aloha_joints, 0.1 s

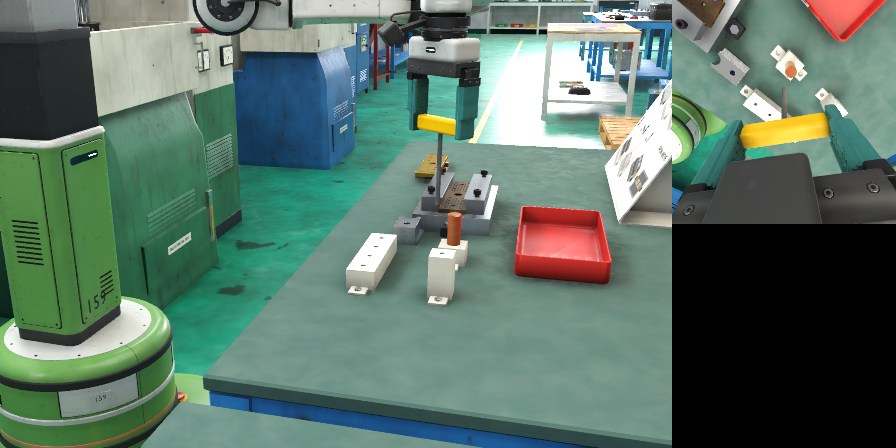R joints -23 88 79 96 -90 -101 -128, 752 -208 207, 0 0 -100, 81 -59 0, 83. Torso joints 394. Base. Camera 911 -1238 398, -28 91 -31, 96 29 -1
[-0.397, 1.539, 1.385, 1.682, -1.563, -1.761, -2.227, 0.88, 0.394, 0.000, 0.000, 0.000]

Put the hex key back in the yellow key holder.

[-0.262, 1.541, 1.386, 1.551, -1.539, -1.754, -2.063, 0.78, 0.394, 0.000, 0.000, 0.000]
